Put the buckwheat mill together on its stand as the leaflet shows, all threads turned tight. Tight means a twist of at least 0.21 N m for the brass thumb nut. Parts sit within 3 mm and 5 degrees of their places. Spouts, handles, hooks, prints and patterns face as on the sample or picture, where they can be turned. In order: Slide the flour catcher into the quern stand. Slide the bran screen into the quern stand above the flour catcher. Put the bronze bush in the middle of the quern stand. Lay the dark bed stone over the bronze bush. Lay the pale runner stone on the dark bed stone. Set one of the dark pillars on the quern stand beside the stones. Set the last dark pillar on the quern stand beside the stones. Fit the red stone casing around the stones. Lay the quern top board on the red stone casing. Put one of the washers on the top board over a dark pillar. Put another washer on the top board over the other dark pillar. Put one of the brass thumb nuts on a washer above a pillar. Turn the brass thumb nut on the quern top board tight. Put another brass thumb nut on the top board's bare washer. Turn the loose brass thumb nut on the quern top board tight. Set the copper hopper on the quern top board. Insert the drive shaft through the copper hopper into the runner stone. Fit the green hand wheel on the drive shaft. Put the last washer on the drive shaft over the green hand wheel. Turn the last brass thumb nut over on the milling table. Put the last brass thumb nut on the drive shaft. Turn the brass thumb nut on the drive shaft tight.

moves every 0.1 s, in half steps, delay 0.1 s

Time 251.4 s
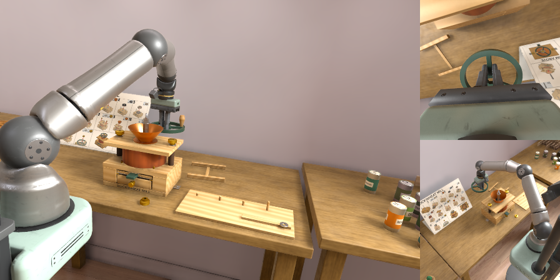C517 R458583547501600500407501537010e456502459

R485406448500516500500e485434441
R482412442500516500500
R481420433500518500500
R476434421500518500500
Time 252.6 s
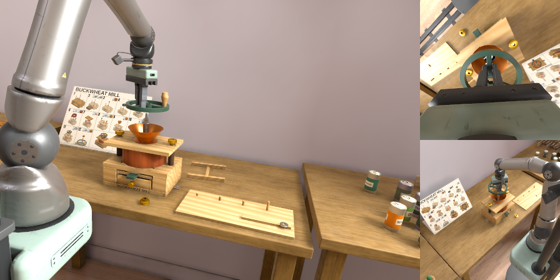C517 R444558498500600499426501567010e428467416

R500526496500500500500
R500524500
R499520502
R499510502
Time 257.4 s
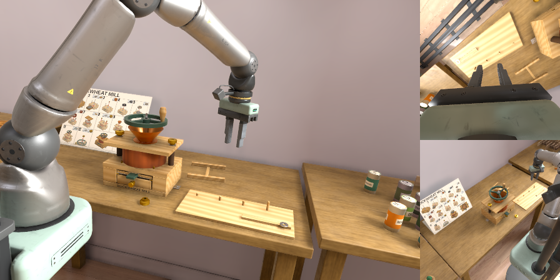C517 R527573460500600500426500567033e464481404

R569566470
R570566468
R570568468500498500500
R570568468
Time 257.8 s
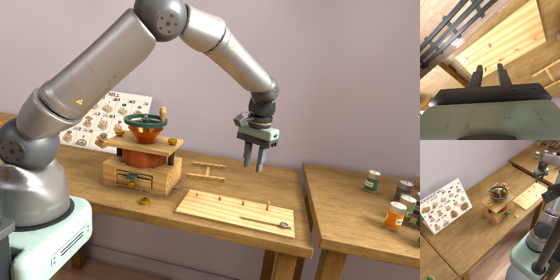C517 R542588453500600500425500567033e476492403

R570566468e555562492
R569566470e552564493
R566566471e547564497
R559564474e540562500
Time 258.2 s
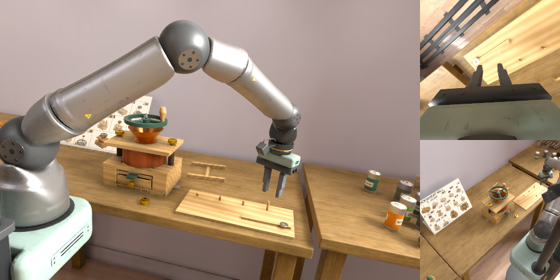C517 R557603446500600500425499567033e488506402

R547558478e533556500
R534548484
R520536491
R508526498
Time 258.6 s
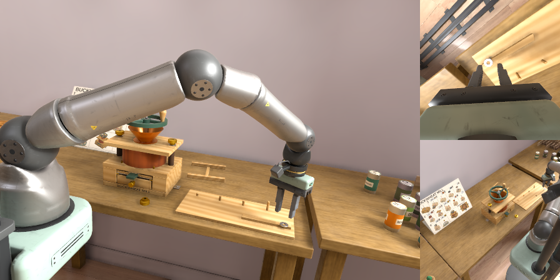C517 R565614442500600500425500566033e494517402

R502514501
R500504500
hold
hold
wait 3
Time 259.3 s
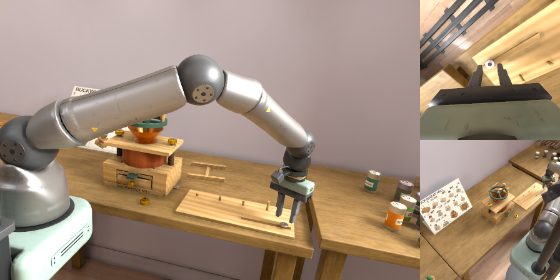C517 R566616442500600500425500567033e494518402

R500510500
R500522500497500501500
R502526501
R502522501
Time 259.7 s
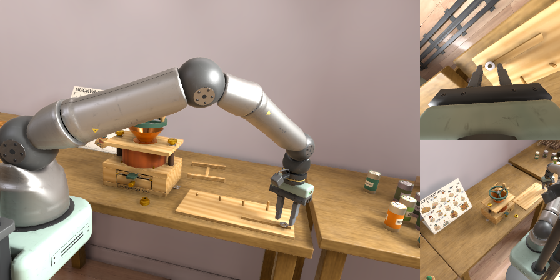C517 R566619442500600499425500566033e495520403

R501512498
hold
hold
R500500500500500500467
hold
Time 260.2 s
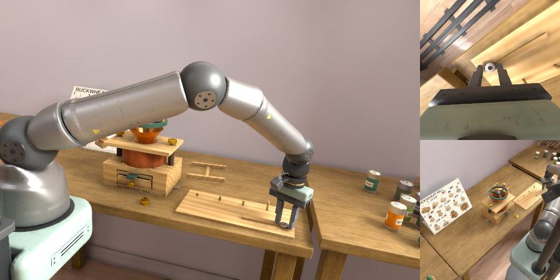C517 R566621442500600499425500567033e496521403

hold
hold
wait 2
R493482503
R483462508
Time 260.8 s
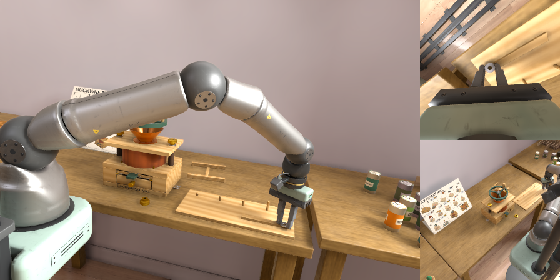C517 R566620442500600499425500567023e495519403

R465444518
R447436528
R436428533e459432498
R434426534
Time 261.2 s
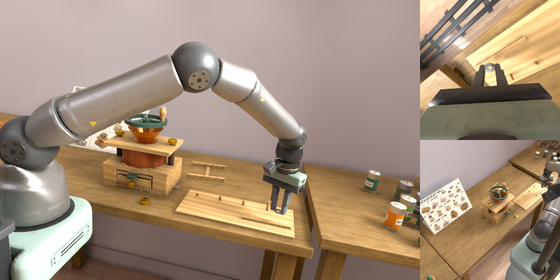C517 R557608447500600499425501567023e488506403

R434424534
R433424536
R434426534
R434426534
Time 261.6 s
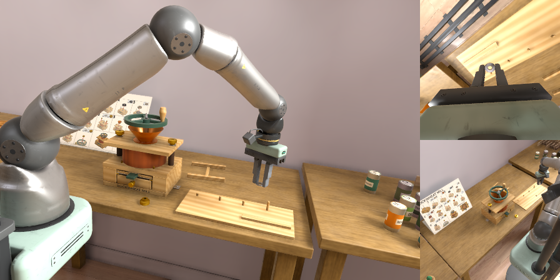C517 R542591455500600499425501567023e476492405

R433424536
R434424534e447456502
R435426535e448460500
R434426534e447462505
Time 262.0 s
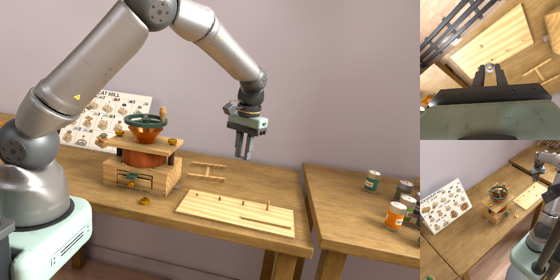C517 R527574462500600499425501567023e464481406

R432428537
R429432538
R425440540
R419448541
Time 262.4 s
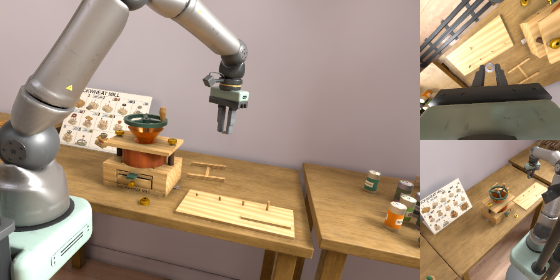C517 R512558471500600499425501567023e451474408

R413462544500502500500
R409474547
R408484548
R408488548e470492510
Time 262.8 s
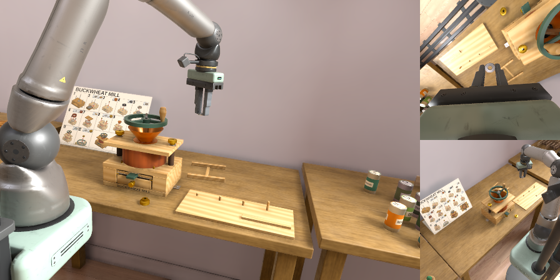C517 R492551481501600499426501567023e439469411

R407490550
R408490548
R405492549
R406494547
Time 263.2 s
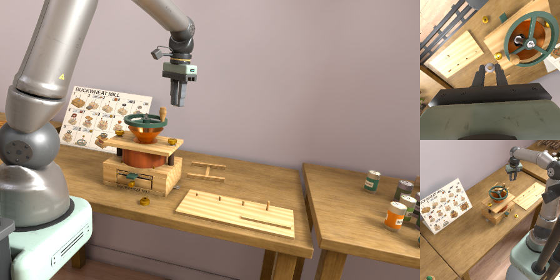C517 R471548492501600499426501567023e433468413

R412504546
R418516543
R442534532
R465546518e522510518
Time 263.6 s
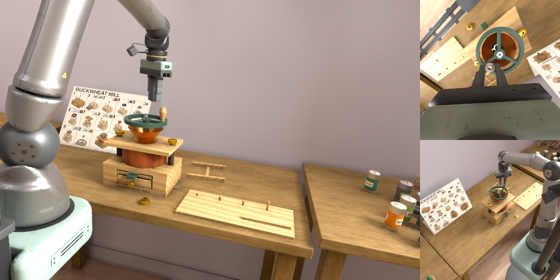C517 R452551502501600499426501567023e432468418

R486542508
R496530502
R500516500
hold
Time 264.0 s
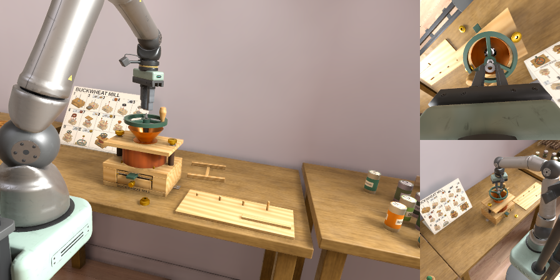C517 R449559503500600499426501567023e435470420

hold
hold
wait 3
R500504500
R500506500
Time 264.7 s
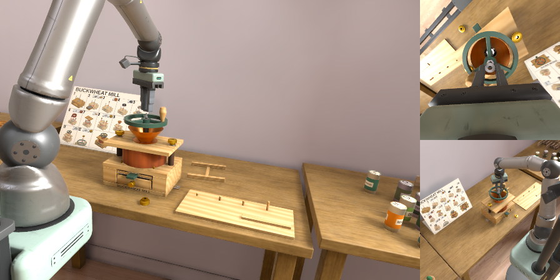C517 R450559503500600499426501567023e435470420

R500510500
R500512500499500502500
R500512500
R501512498
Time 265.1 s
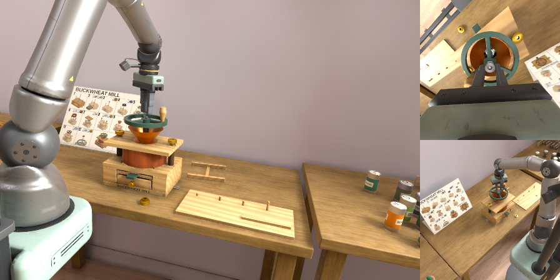C517 R450562503499600499426500567023e437470421

R501512498
R500512500
R500512500
R500512500
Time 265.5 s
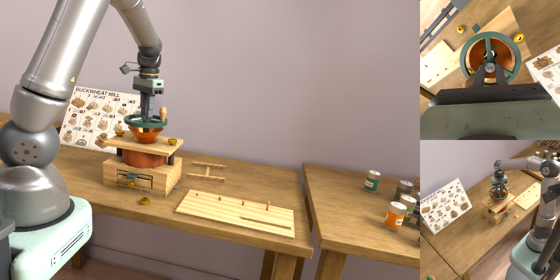C517 R450564503500600499426501567023e437471421

hold
hold
hold
R500500500500500500510
R500500500500500500508
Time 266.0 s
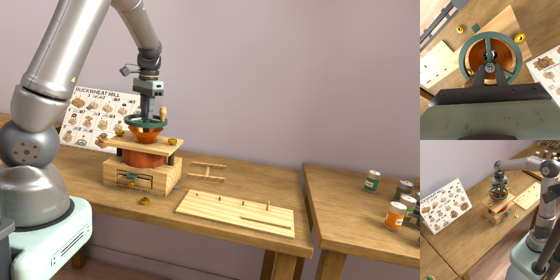C517 R450565503500600499426500567023e438471422

hold
hold
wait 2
R500482500
R502464497
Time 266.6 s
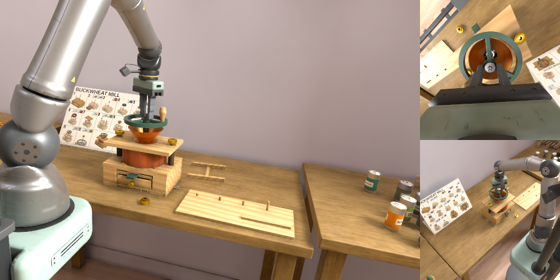C517 R450565503499600499426501567031e437471421

R510454476495508504500
R522456450489516510511
R534472427485524516500
R541492412483528520500
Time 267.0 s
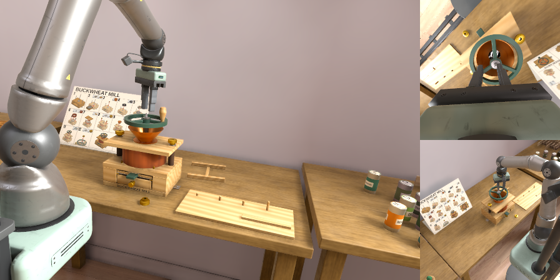C517 R453556495494600494432500573042e433468416

R540516410482530524500
R537534412482532524500e531506481
R536550421484532525500
R531562428486532526500
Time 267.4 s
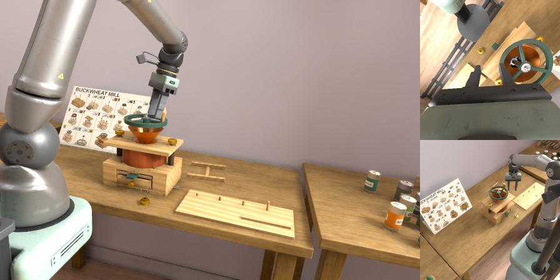C517 R461560476474595485451500587042e438469411

R524572439488532526500
R520578449490532527500
R516586460492532528500
R510594473493532526500e594552493
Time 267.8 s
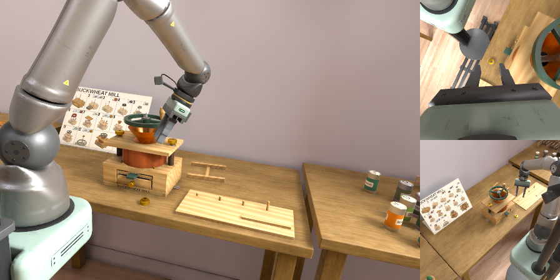C517 R467577463451586487474500597042e455476410

R501596487495532527500
R498596499497530527500
R497596505500528526500
R495590504501528524500
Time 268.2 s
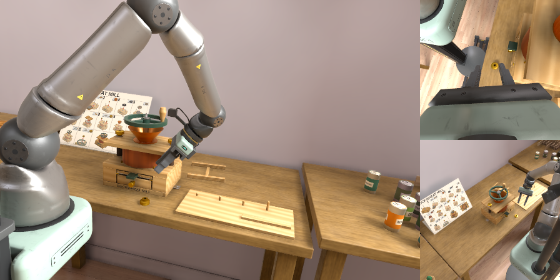C517 R467598461432573498498500600042e476492410

R498576503502524520500e563572486
R497560505502520515500e550562484
R498542503501514510500e532544490
R499528502501508506500
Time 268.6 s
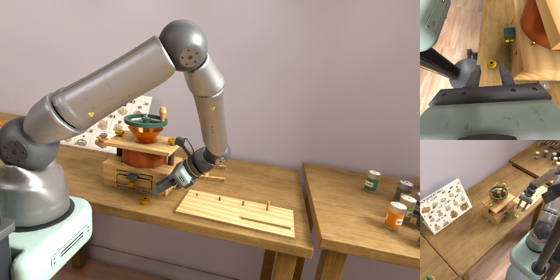C517 R466614462422562512515500599042e487506407

R500514500501504503500
R500504500
hold
hold
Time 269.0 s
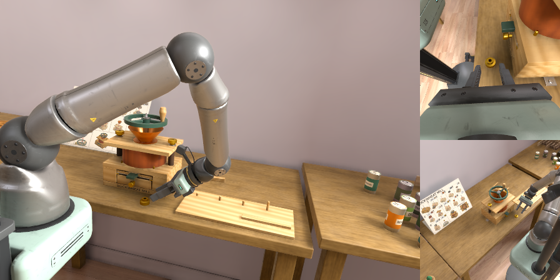C517 R466617462421560514518500598042e488508407

hold
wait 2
R494506501502502501500
R485514502
R476520504
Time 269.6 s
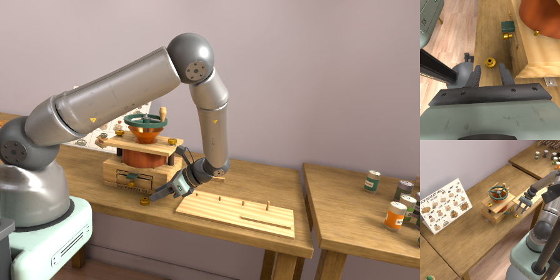C517 R464618462421560515518500598042e489508407

R472522506501500498500
R475518506
R479514503
R485512502
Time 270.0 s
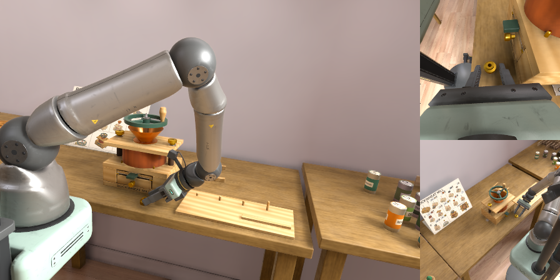C517 R459622463422560515518499598042e490510408

R487510501
R492506502
R497502501
hold
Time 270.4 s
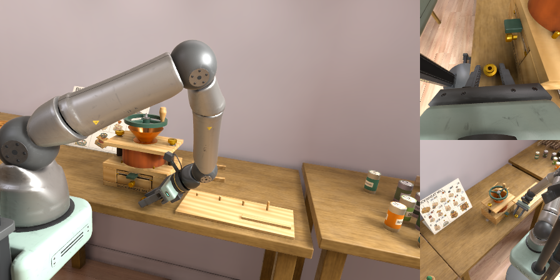C517 R457623463422560515518499598042e490511409

R500500500500500500460
R500500500500500500460
R500500500500500500466
hold
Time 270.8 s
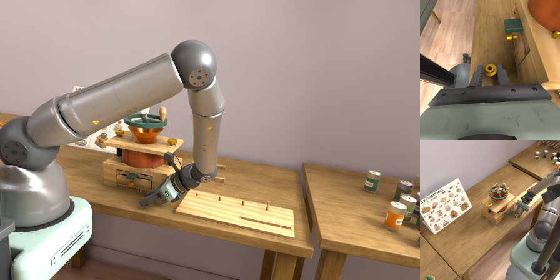C517 R457624463422560515518499598030e490511409

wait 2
R500480500
R500458500
R500434500
R500414500e461440480
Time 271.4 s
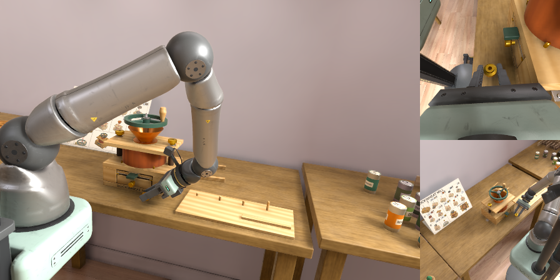C517 R457615463422560515519499598030e486504408

R500402500e451436476
R498400499
R486404503498498496500
R470414502499496487500
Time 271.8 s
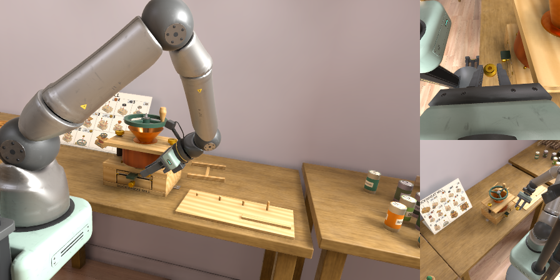C517 R456593464423562515518499598030e472488404

R444448507497492475500
R421484509495488464500
R411514510493488458500e399444526
R412532508496488457500e409458525
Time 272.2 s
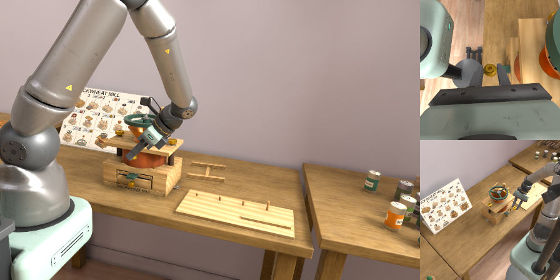C517 R440588465440580506510500599030e449473408

R416538509496488457500e413468530
R415536510497488456500e414476531
R414534512499488457500e421482528
R419532513501488458500e438490532
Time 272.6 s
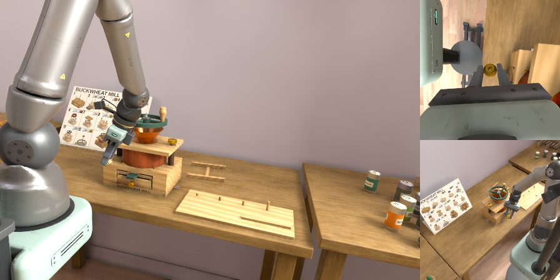C517 R421596468470595500501500600030e431467415

R430528513501490465500e454496535
R443522516502492471500e464502539
R449520517501492472500
R448520522501492472500
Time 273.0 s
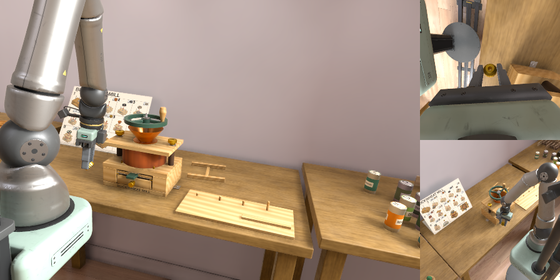C517 R408602471495600499493500600030e422467423

R452520527503492473500
R453520529503492473500
R450522537503492469500
R444524547506492464500
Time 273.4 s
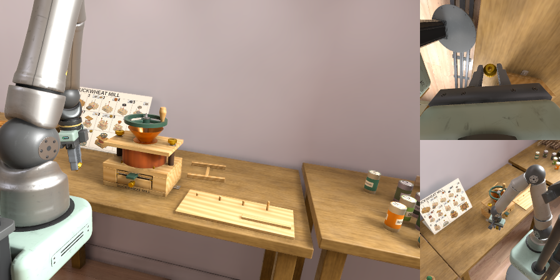C517 R397607478517599501487501599030e412472438

R439526559508490460500
R436526564510488459500e419560591
R437526566510488459500
R436526568511488457500
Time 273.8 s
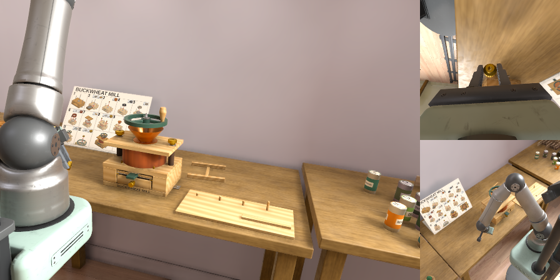C517 R384613492546588510479501598030e395484457

R435526565511488457500
R437524562511488460500
R443520556510488466500
R454516547509490470500
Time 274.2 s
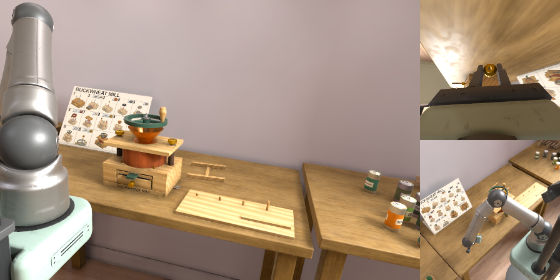C517 R370618506569570521470501595030e373502468

R465512537508494477500
R475508524505496484500
R484504514503496492500
R494502506502498497500
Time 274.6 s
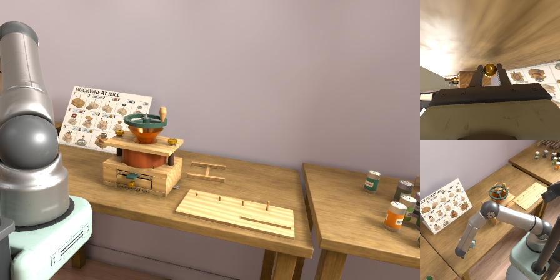C517 R364620512576559527466501594030e364511469

hold
hold
hold
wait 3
R500506500
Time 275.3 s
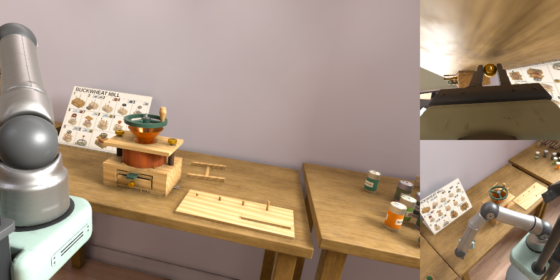C517 R364620512576559527467500594030e364512469

R500512500
R500514500
R499512502500500500511e502512508
hold
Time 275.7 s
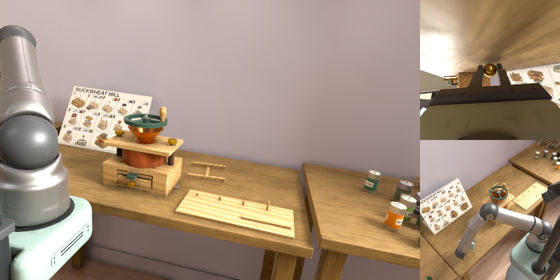C517 R364623512576559527467500594038e363514471

hold
hold
hold
hold
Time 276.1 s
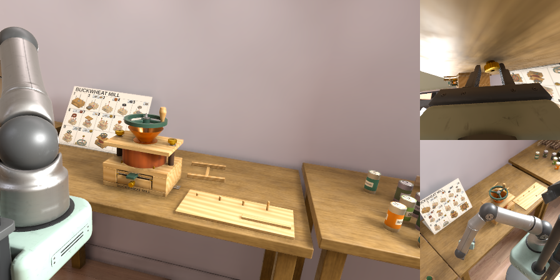C517 R364623512576559527467500594041e364514471

hold
hold
R500484500
R500466500498500503500
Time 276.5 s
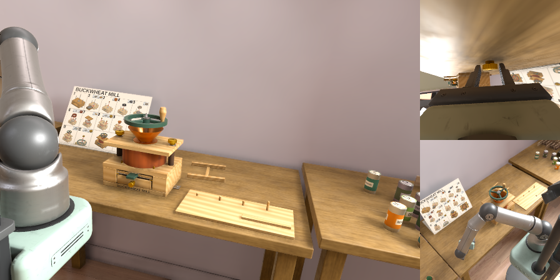C517 R364622512576559527467500594041e364513470

R497460498494500517500
R495462497488502535500
R493466496481502552500
R489472495477502563500
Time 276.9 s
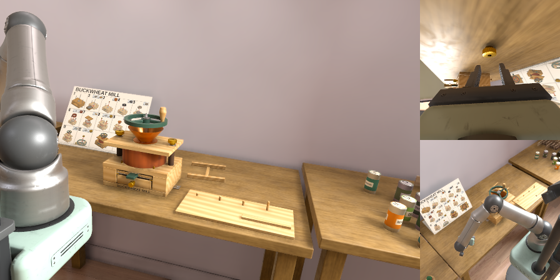C517 R363613512559578520467501594041e377499467

R488490497477502566500e616452495
R488510497478502564500e612478509
R491522499482502555500
R493526500486502545500
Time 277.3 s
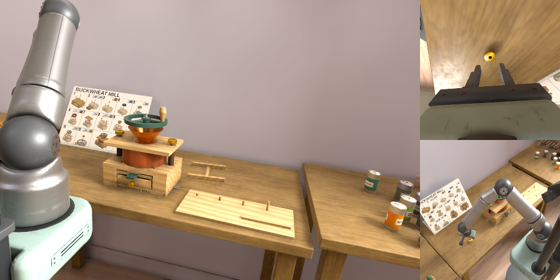C517 R361614511518598506468500595041e400493468

R493526500489502533500
R496518502493500522500
R497508501497500512500
hold
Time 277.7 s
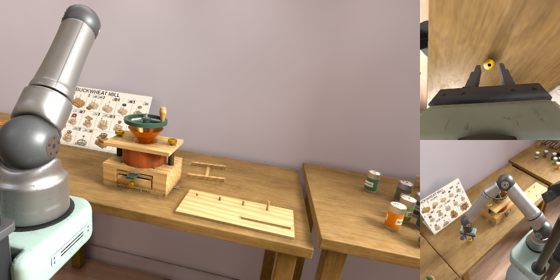C517 R359618511500600501469500595041e409495471

R501502498
hold
hold
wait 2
R500508500498502499500
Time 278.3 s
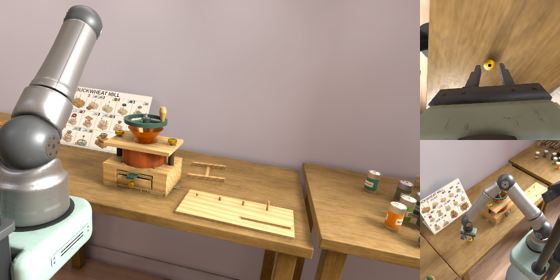C517 R360618511500600500469500595041e410495471

R500518500498506499500
R500522500
R500522500
R500520500
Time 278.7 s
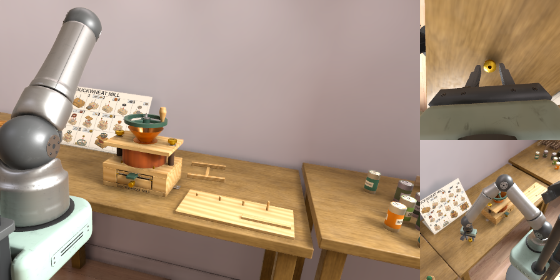C517 R360622511500600500471500596041e408498473

R500516500
R500508500
hold
hold
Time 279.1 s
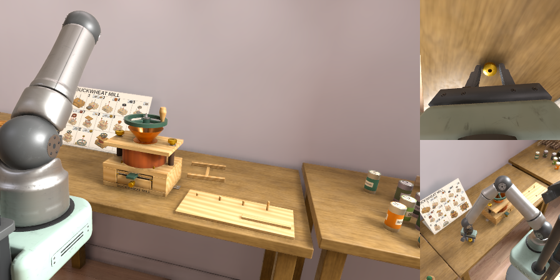C517 R360625511500600500471500596041e407499474

R500500500500500500460
hold
hold
hold
